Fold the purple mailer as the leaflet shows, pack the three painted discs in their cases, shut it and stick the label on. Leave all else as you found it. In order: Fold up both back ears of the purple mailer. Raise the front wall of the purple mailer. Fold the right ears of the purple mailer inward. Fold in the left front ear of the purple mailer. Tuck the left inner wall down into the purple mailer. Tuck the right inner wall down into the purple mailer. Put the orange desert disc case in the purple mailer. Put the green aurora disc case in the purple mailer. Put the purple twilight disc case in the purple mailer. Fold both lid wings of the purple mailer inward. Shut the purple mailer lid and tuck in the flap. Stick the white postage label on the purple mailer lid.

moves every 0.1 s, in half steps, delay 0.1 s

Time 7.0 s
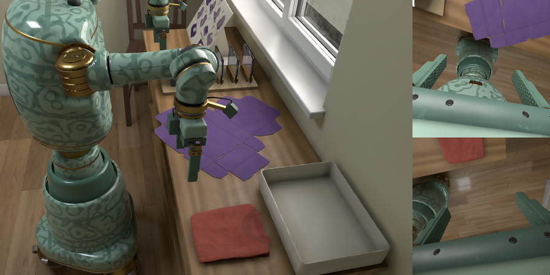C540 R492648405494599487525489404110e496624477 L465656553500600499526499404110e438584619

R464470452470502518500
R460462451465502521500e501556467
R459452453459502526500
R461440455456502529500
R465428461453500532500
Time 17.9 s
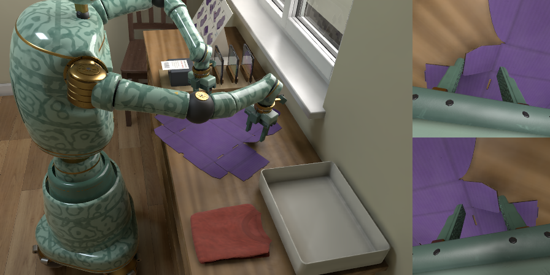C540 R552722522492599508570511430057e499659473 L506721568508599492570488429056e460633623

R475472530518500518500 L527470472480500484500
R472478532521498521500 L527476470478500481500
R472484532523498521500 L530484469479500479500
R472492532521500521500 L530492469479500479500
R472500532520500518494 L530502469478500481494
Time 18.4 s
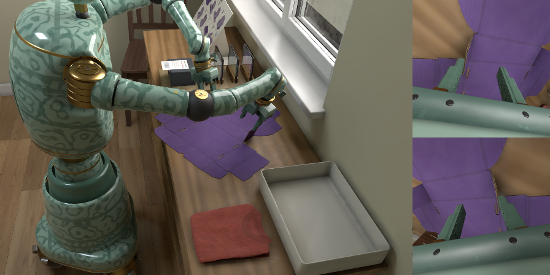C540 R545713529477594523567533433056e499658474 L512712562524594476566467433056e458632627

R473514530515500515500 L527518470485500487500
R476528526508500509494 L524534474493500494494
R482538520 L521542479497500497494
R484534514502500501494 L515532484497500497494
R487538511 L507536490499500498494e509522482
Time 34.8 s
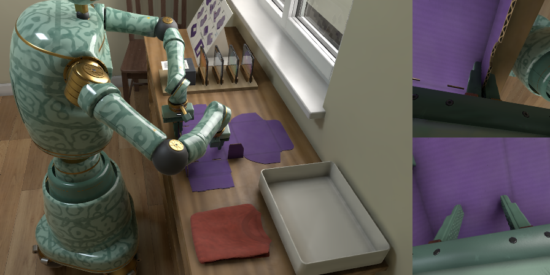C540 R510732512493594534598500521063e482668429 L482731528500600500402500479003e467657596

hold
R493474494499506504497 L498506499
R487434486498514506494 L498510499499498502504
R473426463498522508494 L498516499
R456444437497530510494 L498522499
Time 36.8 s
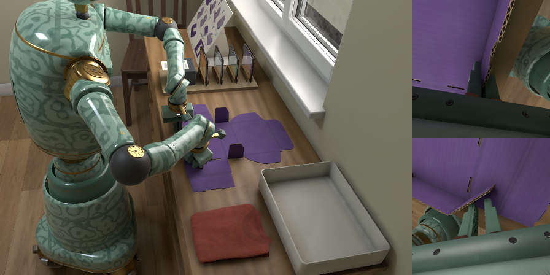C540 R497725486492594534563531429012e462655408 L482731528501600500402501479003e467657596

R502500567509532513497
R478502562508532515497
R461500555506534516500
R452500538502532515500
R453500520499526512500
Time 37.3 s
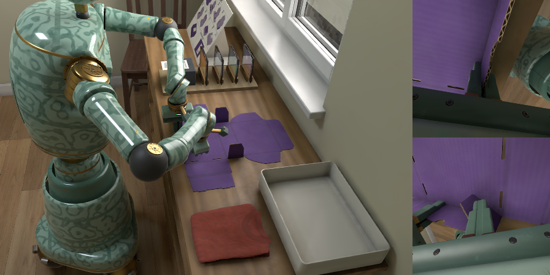C540 R495725503491590542532542415000e471659415 L482731528501600500402501479003e467657596

R471500506500516506500
hold
R490500505 L500522500
R497500503
R523494492501498504500
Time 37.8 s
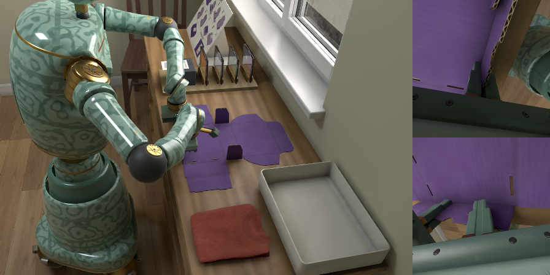C540 R489725505493590542518543412000e470659414 L481731527501600500402501480003e467657596

R552484478
R555470462498498501500
R544458456492498500506
R551452473483498501500
R567454490476498505515
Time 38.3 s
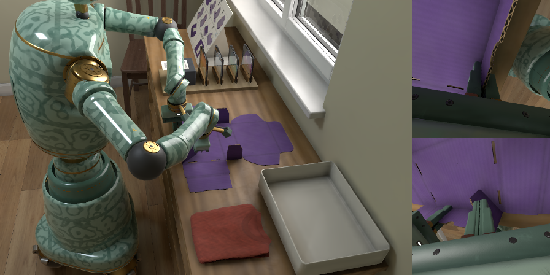C540 R501717497491592538519539410002e471655414 L481731527501600500402501480003e467657596

R580468504471498506500
R586484512471498506514
R589496517471498506500
R588504519472498504503
R588506519472498504500
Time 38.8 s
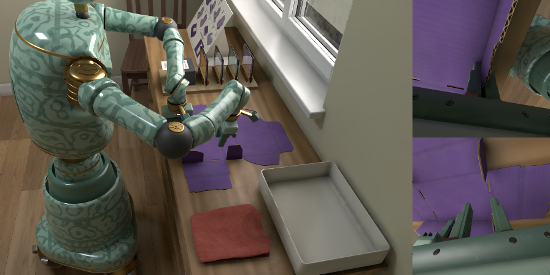C540 R523711500485598512519515403034e490652436 L481731527500600500402500480003e467657596

R582508517472498504500
R551506512480498503500
R518502503
R505502497
hold
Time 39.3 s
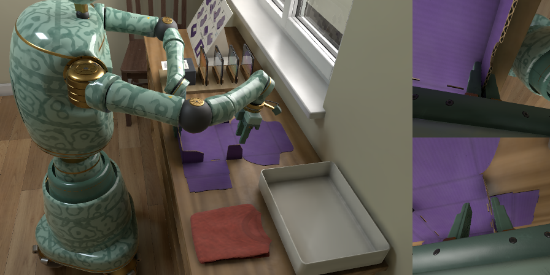C540 R536712503482598496521500402034e497651452 L481731527500600500402500480003e467657596

R500508500501500498497
R498536487502504499500
R495560476502506501494
R496554484500504500500
R496534499501502498494
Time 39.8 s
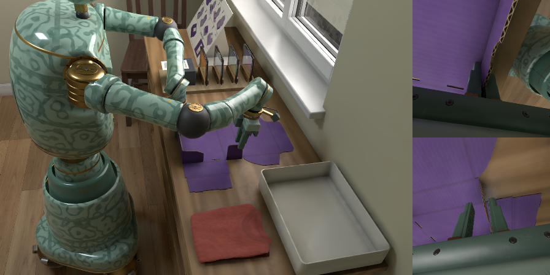C540 R536719500483599497518500402025e496655449 L481731527501600500402500480003e467657596

R498518501
R501506498500500500500
hold
R502500501500500500494
hold
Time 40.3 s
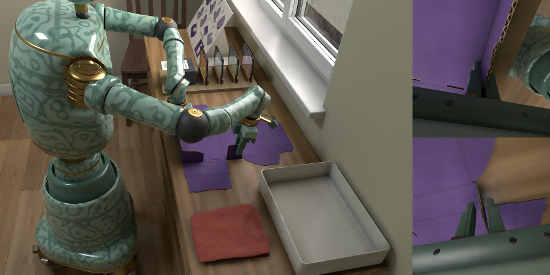C540 R535724500484599497518500402019e495657449 L481731527500600500402500480003e467657596

R500502500500500500496
hold
R501502498499500502497
hold
R502502499500500500497
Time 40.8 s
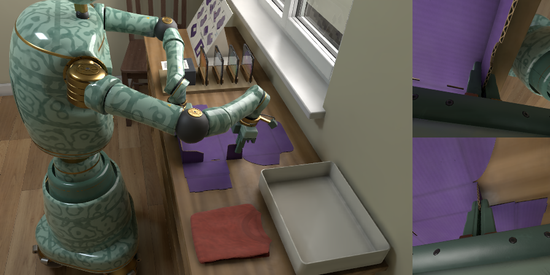C540 R535724500484599497518500402002e495657449 L481731527500600500402500480003e467657596

hold
R501500498501500498500
R490494497501500484504
R476488495502500470500
R464488494506500466500e468486430
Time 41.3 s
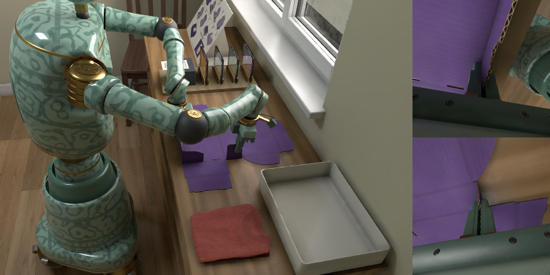C540 R534723500490599498518500402002e494657445 L481731527500600500402500480003e467657596

R456492494506500466500
R450502494505498468500
R447508495506498471500 L504522501502494501504
R446520493506496471500
R450532494504496470504
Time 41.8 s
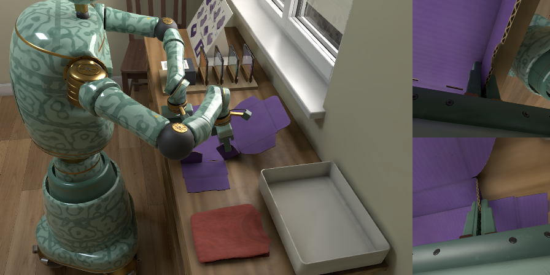C540 R525720498527596504516500401003e485655428 L481732527500600499402499480004e467657596

R456542494502496470500
R464548494502496470500
R474550495502496470500
R485546496502498470500
R493540496501500473500
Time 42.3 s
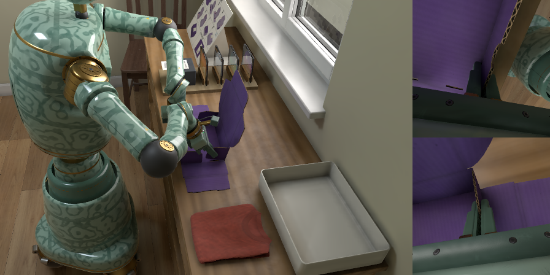C540 R514727497561578512517501402003e475665420 L481732527500600499402500480004e467657596

R499532498500500479500 L501520502
R499528498499500489500
R499528498
hold
hold
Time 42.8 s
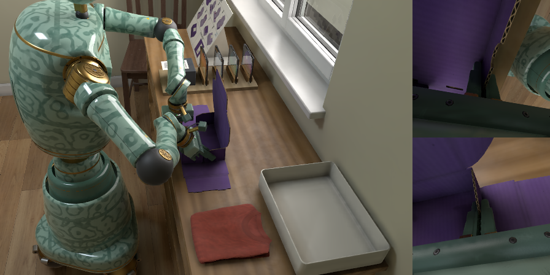C540 R514728497571569513518501402002e473668420 L481732527498600499402498479003e467658596

R497526497500500500490 L502506501501498498523
R497524497 L502488501500500500500
R497522497 L506452500
L502422499498496499500
L499424504494484500500
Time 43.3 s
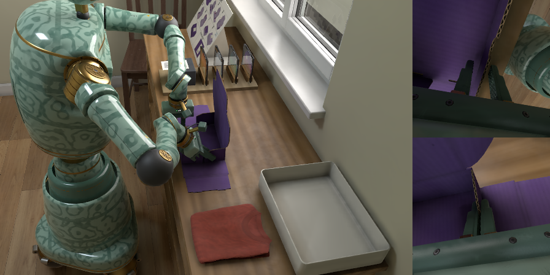C540 R514728497571569514518501402002e473668419 L481722527498600498402498479026e468651598

L493440510489474503491
R496522499 L483458522486470504500
L476474535486470504491
L471488542486470504500e483502574
L470496546486470504493
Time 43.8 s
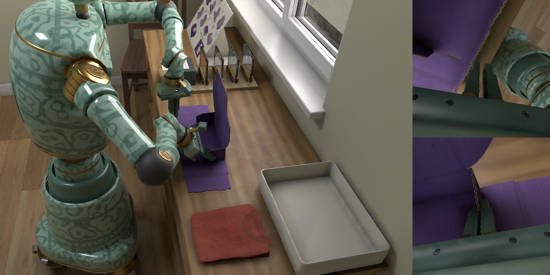C540 R514728497571569514518501402002e473668419 L477712533498599487410493456007e466644609

L472504546487470502500
L477514543487470502500
L483528539486470504500
L490540537484470504500
L496548530484470504500
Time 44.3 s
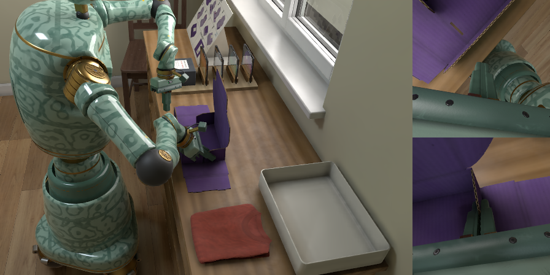C540 R514728497571569514518501402002e473668419 L470716545502596473427483434000e458649629

L503546526486470504500
L523528527492468506500
L546510528497466510500
L560502515499466512500
L566502500499466512500
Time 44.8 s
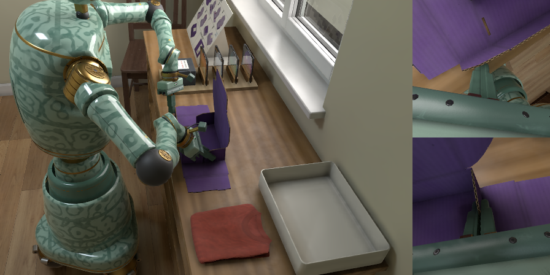C540 R514728497571569514518501402002e473668419 L477723553506594466452473417000e451657639

L564502481497466512500
L555500462493466510500
L541500445488466511500
L523500434487468511500
L501500432488468511500
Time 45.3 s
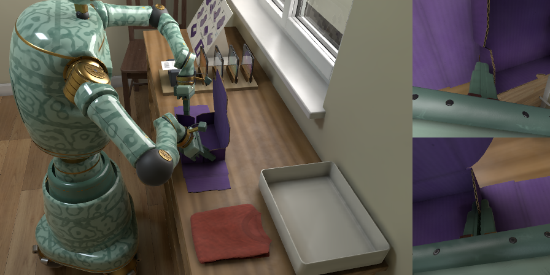C540 R514728497571569514518501402002e473668420 L491723542506592460488461409000e457659628

L481500434490466512500
L467500449492470512500
L462500464495474511500
L476500481498484508500
L490500493
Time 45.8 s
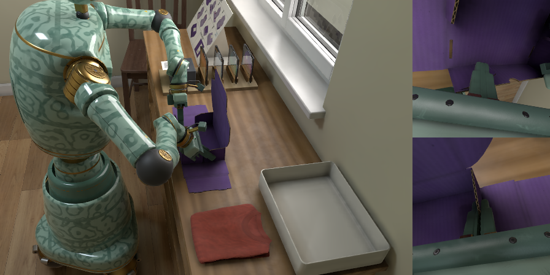C540 R514728497571569514519501402002e473668420 L484723530507590457514456411000e460660622

L497500497
L502500501
L525494522
L547486545
L540472555504500501500
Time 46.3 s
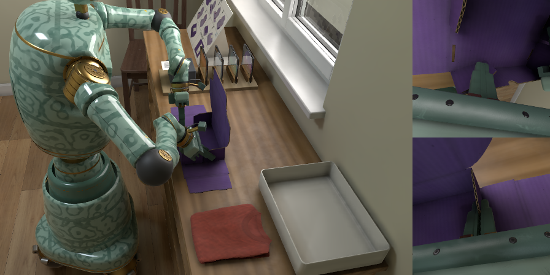C540 R514728497571569515519501402002e473668420 L488722533507590457515456411000e460660623

L521460556508500500500
L508456560
L502458571
L501460577
L500464579499500502500
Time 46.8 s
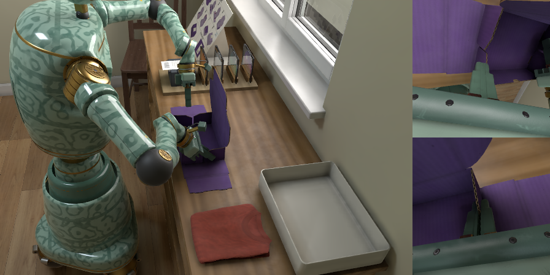C540 R514728497571569515519501402002e473668420 L491711551507591460515459410000e454651635

L502478582
L507492585
L509504586
L508508579498500501500
L505508549
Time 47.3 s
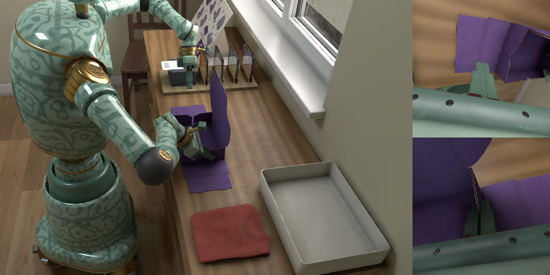C540 R514728497571569515519501402002e473668419 L492707575507591459515458411000e441649650

L502504515
L502500499502500501500
hold
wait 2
L503502497
hold
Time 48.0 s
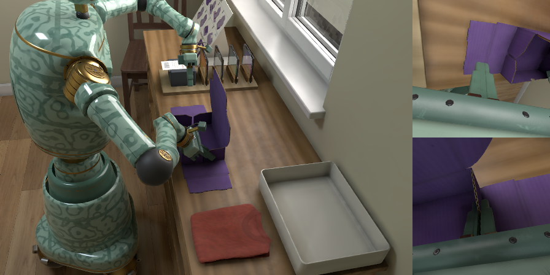C540 R514728497571569514519501402002e473668420 L492708579507591458515458411000e438650653

hold
hold
R500522492513502504500 L488522505500496500500
R501520490529502506500 L476540510500494500500
R501520490536502506500 L482540503
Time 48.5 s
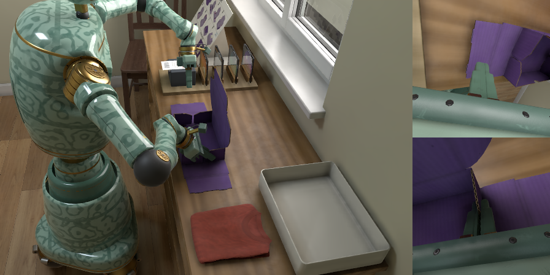C540 R514728497570568522519512403002e470666416 L490713580508591458517458411000e436652654

R501520490538504507500 L498530487
R501518490537504509500 L510518457
R500518492531504507500 L516508436
R501518496505504504500 L512496451501500498500
R500518500478506498500e529516523 L506486481
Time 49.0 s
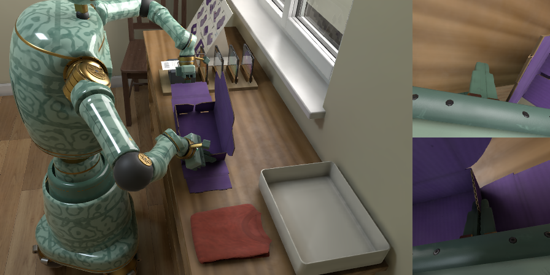C540 R514728495565563541519539410002e462661409 L491717570508591459517458411000e441655650

R499520504464504496500 L503488490
R498520506462502495500 L506494481
R499522504462502495500 L507492467494500500500
R499522504464500494500 L509486455488500499510
R497522503476500497500 L510482449480500496509
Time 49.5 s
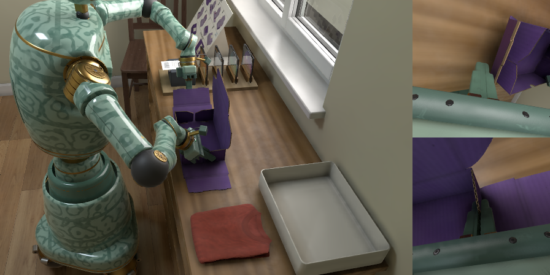C540 R514728497571569516518504402002e472667418 L493713563509589455517454413003e445655646

L511482447474500495539
R498522499 L510488451471500494500
L509500455468500495540
L510514459474500495500
L510522459488500497495
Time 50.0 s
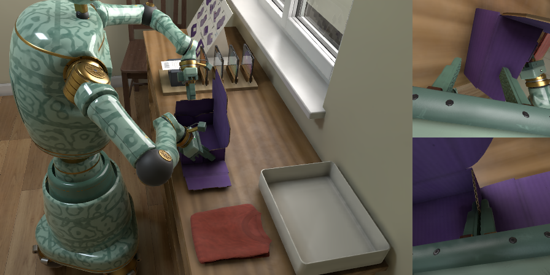C540 R514728497572569513517501402002e473668420 L495712551513575435515434426065e445662644

L510526459510500503500
L509528463529498506491
L508528471538500507500
L508532479540500507497
L506534487541500508500
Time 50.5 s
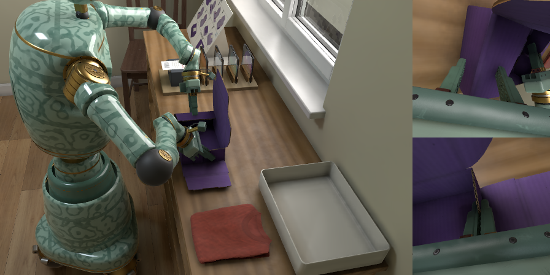C540 R514728497572569513517501401002e473668420 L497718542510585449516448416048e454662633

L502534499541500508494
L503534505540500507500
L502538507540500505491
L501534511542500506500
L501530511540498507493
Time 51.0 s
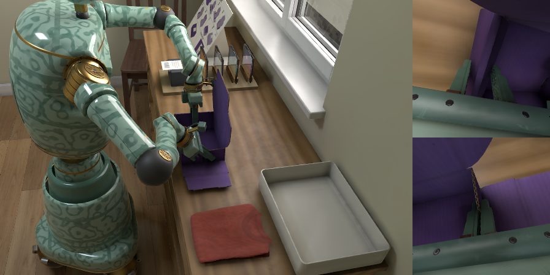C540 R514728497572569513517501401002e473668420 L497726541504598483519482403034e464653616

L502516513540498507500
L501508511536500506480
L502500509518500503500
L499502502500500500500
R497522503498496501500
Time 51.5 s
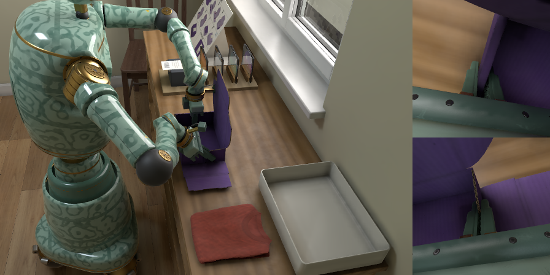C540 R514728496572569513516501401002e473668420 L497729543499600505519505402011e467650602

L501500504502498501495
R498522501 L501496504492498500500
L500494506484498498500
L501490504486498498500
hold
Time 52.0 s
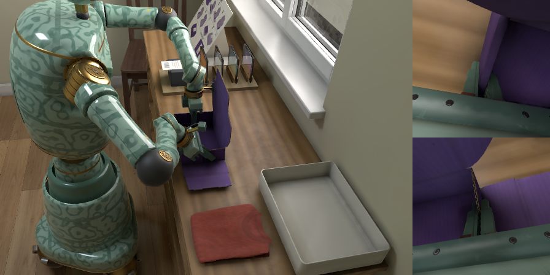C540 R513728497571568514519501402002e473668420 L496729544501600497518497402009e466651607

L502488499494498500504
hold
hold
hold
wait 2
L504512501500498500500
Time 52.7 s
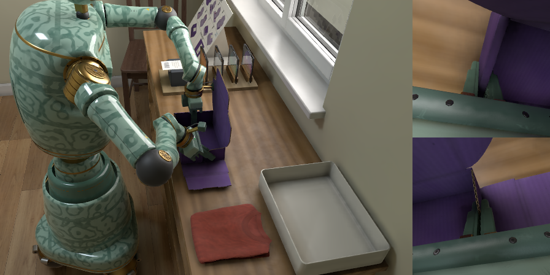C540 R513728497571568515519502402002e473668419 L496728544501600498518498402010e466650608

L503528503508498502500
L502526501508498502500
hold
hold
hold
